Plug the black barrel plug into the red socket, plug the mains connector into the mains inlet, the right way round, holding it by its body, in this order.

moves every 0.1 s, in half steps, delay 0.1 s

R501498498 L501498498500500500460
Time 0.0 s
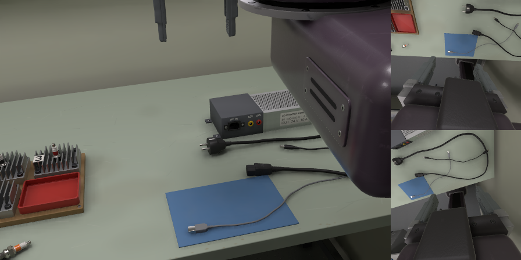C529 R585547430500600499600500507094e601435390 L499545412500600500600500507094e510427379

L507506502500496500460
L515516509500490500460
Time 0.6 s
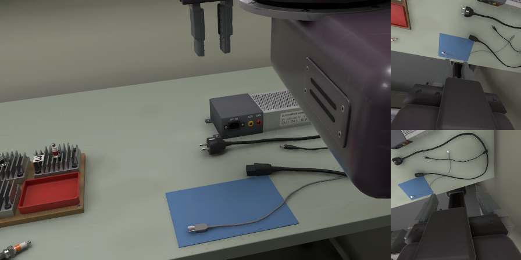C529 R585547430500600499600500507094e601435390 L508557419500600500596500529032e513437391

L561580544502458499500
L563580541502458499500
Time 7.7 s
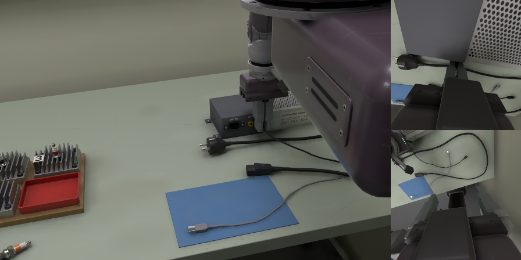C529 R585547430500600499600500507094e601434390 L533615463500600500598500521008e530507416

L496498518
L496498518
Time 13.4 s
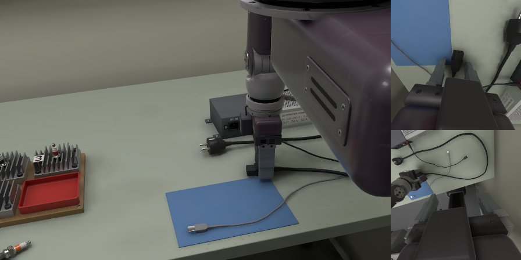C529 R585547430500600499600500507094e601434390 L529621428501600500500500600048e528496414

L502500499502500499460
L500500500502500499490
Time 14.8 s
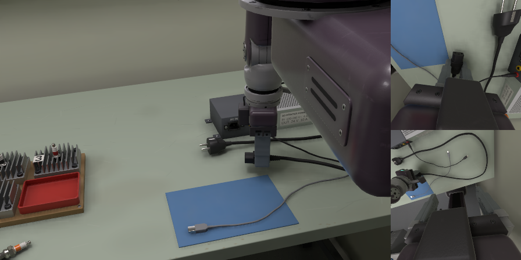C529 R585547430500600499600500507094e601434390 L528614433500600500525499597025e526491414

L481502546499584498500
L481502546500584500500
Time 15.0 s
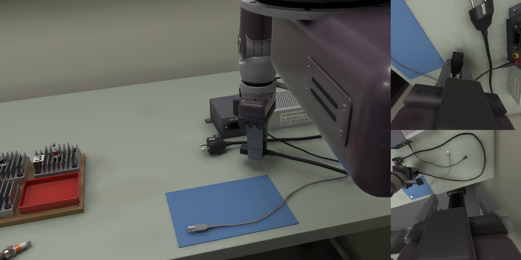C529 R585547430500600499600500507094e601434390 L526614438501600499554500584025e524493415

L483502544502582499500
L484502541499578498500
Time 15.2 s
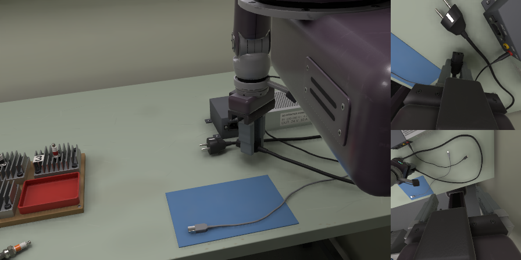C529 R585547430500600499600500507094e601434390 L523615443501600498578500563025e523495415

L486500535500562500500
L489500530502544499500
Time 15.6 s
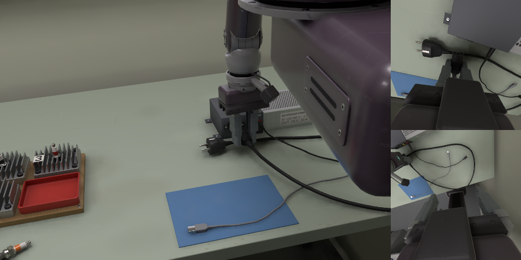C529 R585547430500600499600500507094e601434390 L521616451501600498597499525025e521500416

L496496518
L497498513
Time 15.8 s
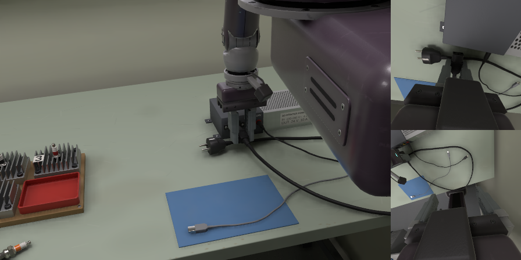C529 R585547430500600499600500507094e601434390 L520616453501600498598499522025e521501416

L498498507501502502500
hold
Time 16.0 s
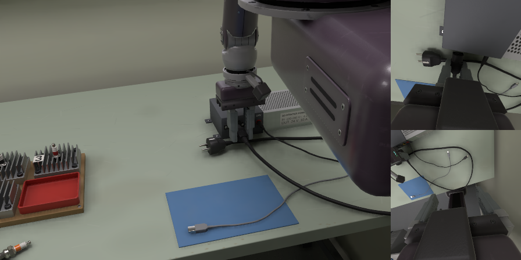C529 R585547430500600499600500507094e601434390 L520616455501600498598499522025e521502416

hold
hold
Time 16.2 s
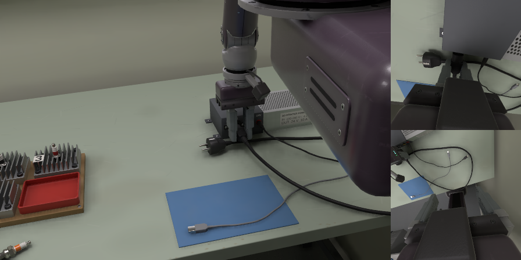C529 R585547430500600499600500507094e601434390 L520616455500600498598500521025e521502416

hold
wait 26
L498498501499504496500
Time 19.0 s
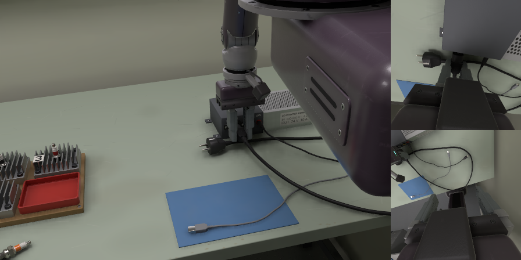C529 R585547430500600499600500507094e601434390 L520616455500600498598500521025e521502416

L499498502495506491500
L499498504495506491500
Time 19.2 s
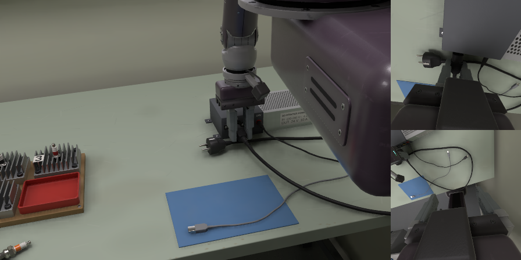C529 R585547430500600499600500507094e601434390 L520616455503600497598498519025e520503416

L497498505498506492500
L498498501498506494500
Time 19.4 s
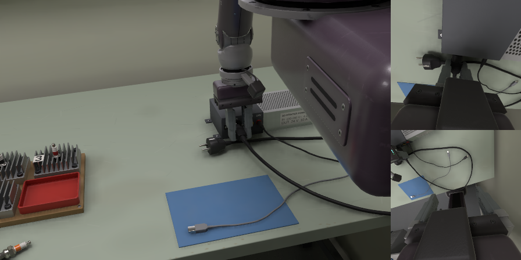C529 R585547430500600499600500507094e601434390 L520616456506600495598495517025e518504416

hold
hold
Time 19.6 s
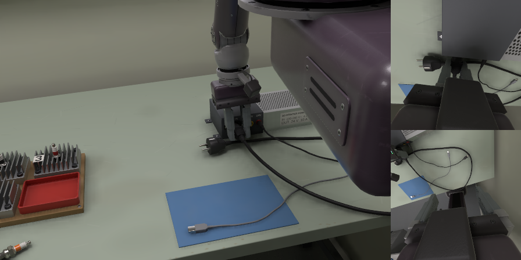C529 R585547430500600499600500507094e601434390 L519616456508600494599493515025e518505416

hold
hold
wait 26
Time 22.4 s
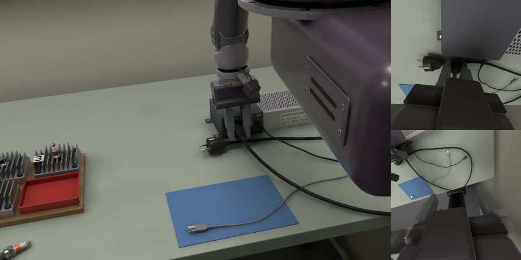C529 R585547430500600499600500507094e601434390 L519616456508600494599493515025e518505416

L501496502501500502500
L500494506
L500496506
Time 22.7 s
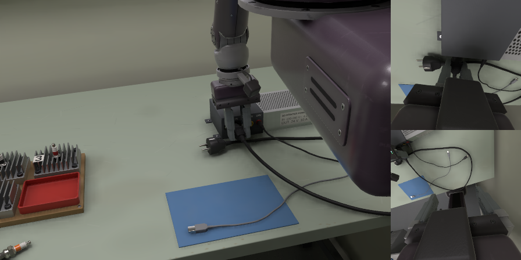C529 R585547430500600499600500507094e601434390 L519615456507600494599494516025e518505416

L499498504
L499496504
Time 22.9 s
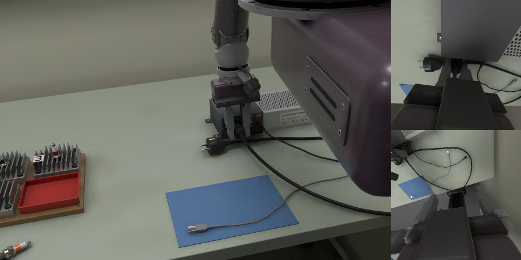C529 R585547430500600499600500507094e601434390 L519615457507600494599494516025e518506416

hold
hold
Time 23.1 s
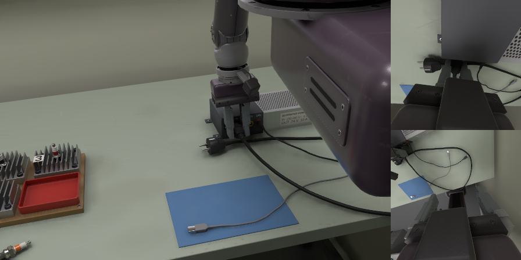C529 R585547430500600499600500507094e601434390 L519615458507600494599494516025e518506416

hold
L499498504
L499498511
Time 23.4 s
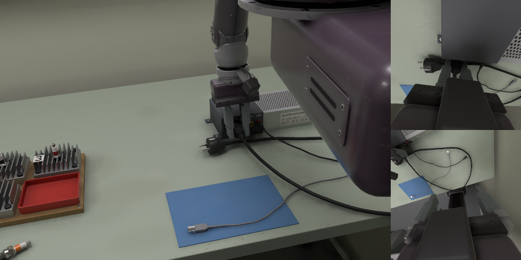C529 R585547430500600499600500507094e601434390 L519615458507600494599494516025e518506416

L498496515
L497496519
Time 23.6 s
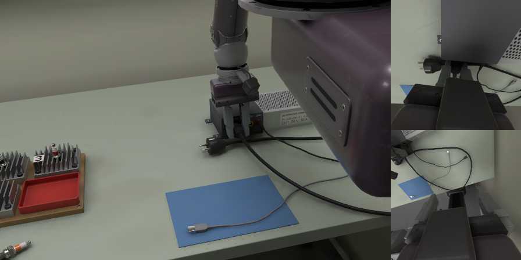C529 R585547429500600499600500507094e601434390 L519615458507600493599494516025e518508415

L495498520
L495498522
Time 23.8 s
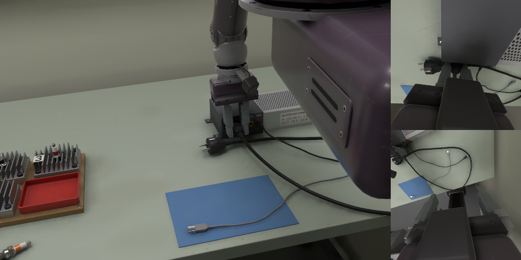C529 R585547429500600499600500507094e601435390 L519615459507599493599494516025e518509415

L495498526
L493498529
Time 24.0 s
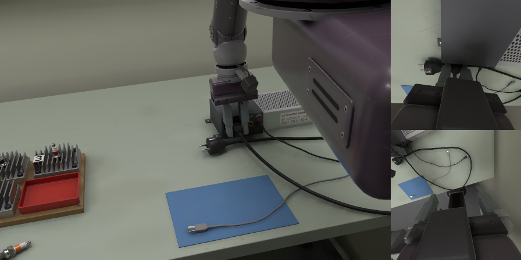C529 R586547429500600500600500507094e601435390 L519615460507599492599494516025e518512415

hold
hold
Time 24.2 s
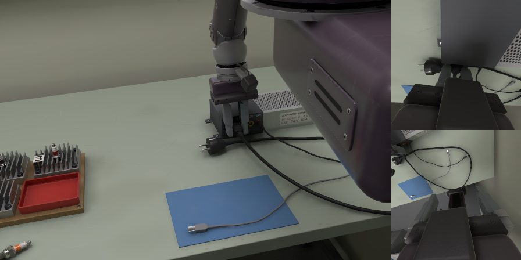C529 R586547429500600500600500507094e601435390 L518615461507599492599494515025e518513415

hold
hold
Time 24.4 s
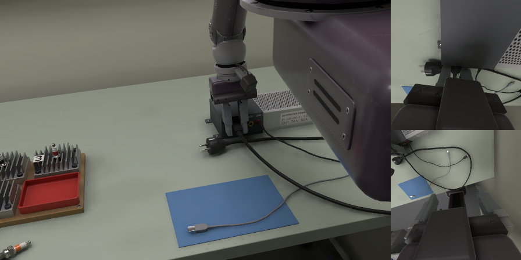C529 R586547429500600500600500507094e601435390 L518615461507599492599494515025e518512415

L498498515
L498498509
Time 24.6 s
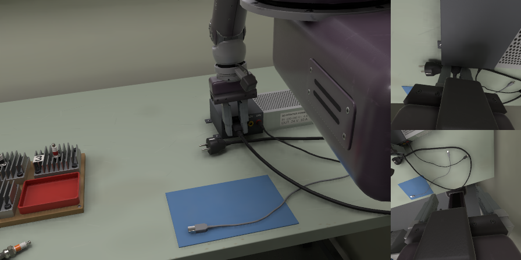C529 R586547429500600500600500507094e601435390 L518615461507599493599494515025e518512415

L501498502
L503496495
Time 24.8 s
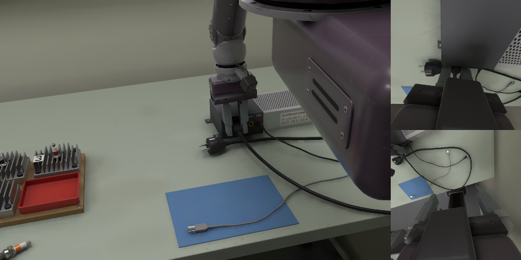C529 R585547430500600499600500507094e601435390 L518616461507600493599494515025e518510415

L502496493
hold
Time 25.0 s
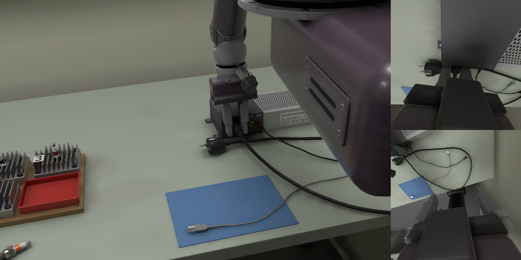C529 R585547430500600499600500507094e601435390 L518616461507600494599494516025e518509416

hold
L501496498500500500515
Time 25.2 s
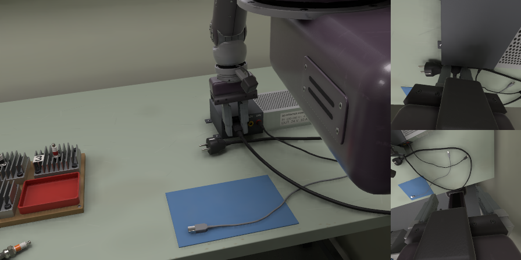C529 R585547430500600499600500507094e601434390 L518616461507600494599494516025e518508416

L502496499
hold
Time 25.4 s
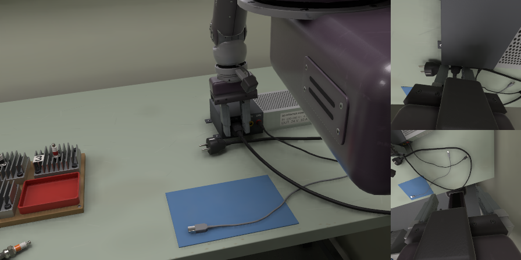C529 R585547430500600499600500507094e601434390 L518615461507600494599494516040e518509415

hold
L499500498
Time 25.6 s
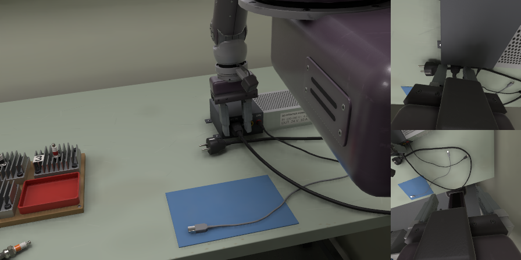C529 R585547429500600499600500507094e601434390 L519615461507600494599494516040e518509415

hold
hold
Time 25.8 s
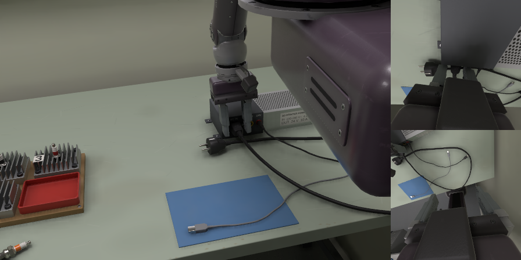C529 R585547430500600499600500507094e601434390 L518616461507600494599494516040e518509415

hold
L501484496
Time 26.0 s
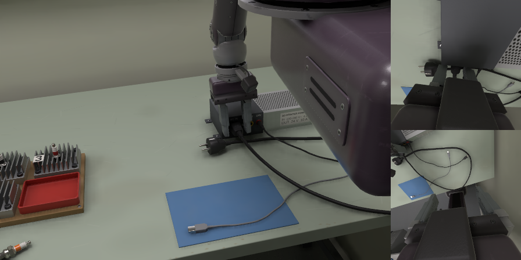C529 R585547430500600499600500507094e601434390 L518615461507600494599494516040e518509415

L502470493500500500540
L503450489500500500540
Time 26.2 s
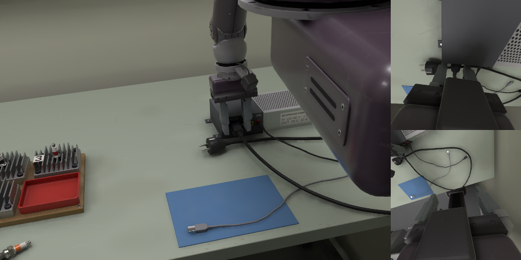C529 R585547430500600499600500507094e601434390 L518613460507600494599494516052e518505416

L506434482500500500540
L508424469500500500515
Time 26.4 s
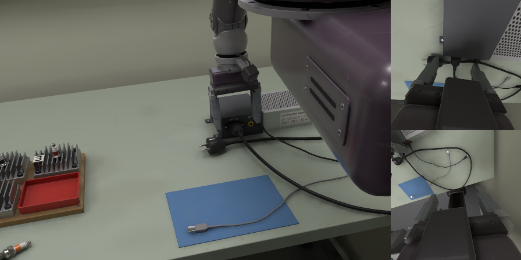C529 R585547430500600499600500507094e601434390 L519606459507600495599494515092e518496417

L511420456
L512422451
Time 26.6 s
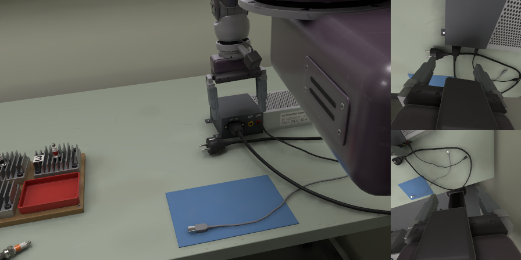C529 R585547430500600499600500507094e601434390 L520597454507600495599494515094e519484416

L510432454
L507450465
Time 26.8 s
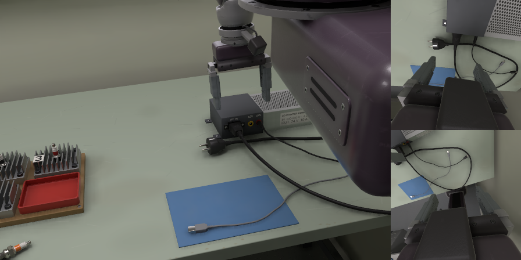C529 R585547430500600499600500507094e601434390 L521590449506600496599494516094e519475414

L506468476
L503484489
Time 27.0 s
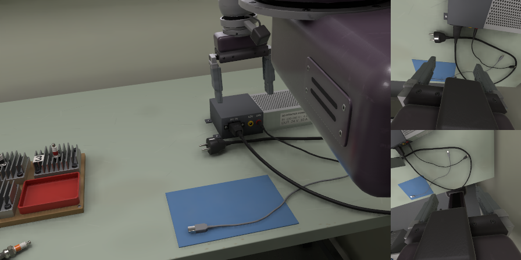C529 R585547430500600499600500507094e601434390 L521586446506600495599494516094e520470412

L501494496
hold
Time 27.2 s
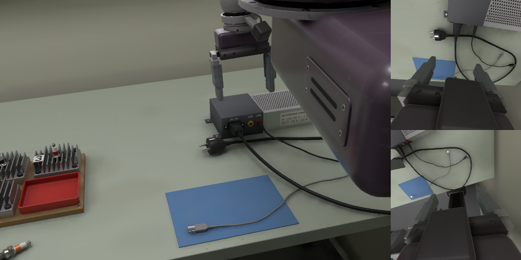C529 R585547430500600499600500507094e601434390 L522585446507600495599494516094e520470412

hold
hold
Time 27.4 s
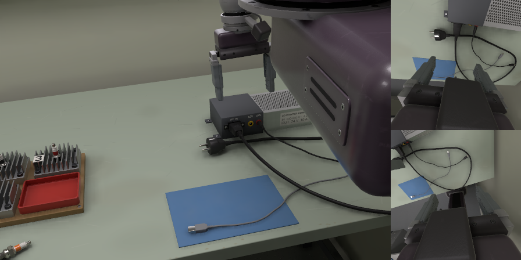C529 R585547430500600499600500507094e601434390 L522585446507600494599494516094e520470412

hold
hold
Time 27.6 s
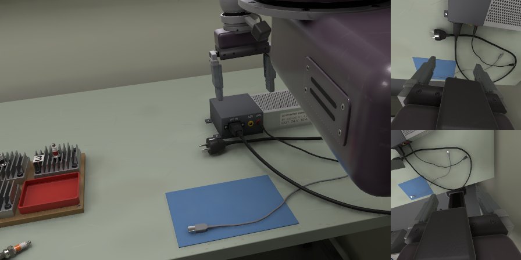C529 R585547430500600499600500507094e601434390 L522585446507600494599494516094e520470412

hold
hold
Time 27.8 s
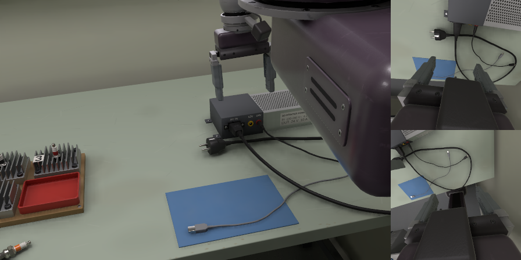C529 R585547430500600499600500507094e601434390 L522585446507600494599494516094e520470412

hold
hold
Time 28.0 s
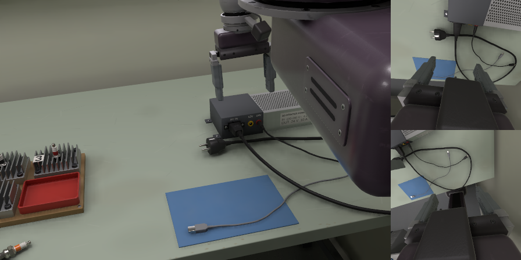C529 R585547430500600499600500507094e601434390 L522585446507600494599494516094e520470412

done
